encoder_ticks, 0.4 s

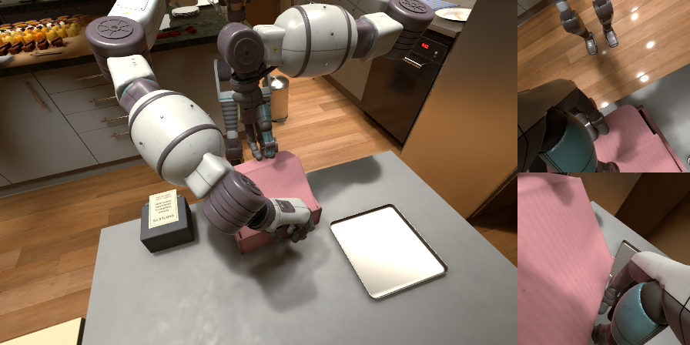R joints 98 13 -101 48 129 -62 -83, 827 34 56, 0 -1 -100, -23 97 -1, 16, tips 21 40 154, 30 76 155, 6 76 154. L joints 93 27 -80 107 70 -97 -88, 658 14 190, 65 18 -74, 72 19 67, 43, tips 22 -26 153, 29 -89 154, 6 -90 154. Torso joints 497. Base. Camera 1130 -43 610, -69 5 -72, 13 99 -6
3168,2200,896,2596,3514,1343,1104,16,21,40,154,30,76,155,6,76,154,3101,2357,1140,3266,2843,948,1046,43,22,-26,153,29,-89,154,6,-90,154,497,0,0,2048

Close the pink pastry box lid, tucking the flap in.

3168,2199,896,2594,3514,1342,1103,16,21,40,154,30,77,155,6,76,154,3080,2352,1146,3204,2877,964,994,44,22,-26,153,30,-91,155,6,-90,155,497,0,0,2048
